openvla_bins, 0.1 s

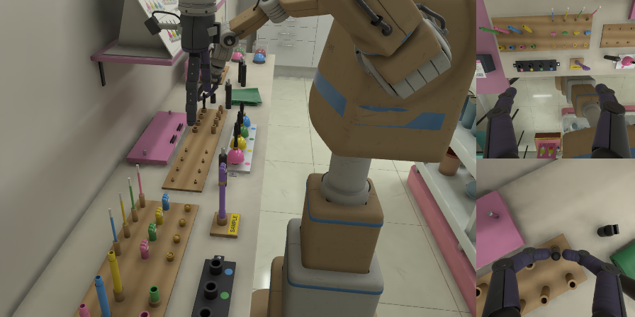R -142 -243 1570, -36 65 67, 60 -40 70, 16, tips 0 -16 130, 0 17 130. L -68 -105 684, -3 85 52, 10 -51 85, 126, tips 0 75 146, 0 -74 147. Base. Camera 677, 3 -85 -52

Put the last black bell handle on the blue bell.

128 128 128 128 128 128 22 128 129 128 128 127 128 128 128 128 128 128 128 255 128 128 128 128 128 128 128 128 128
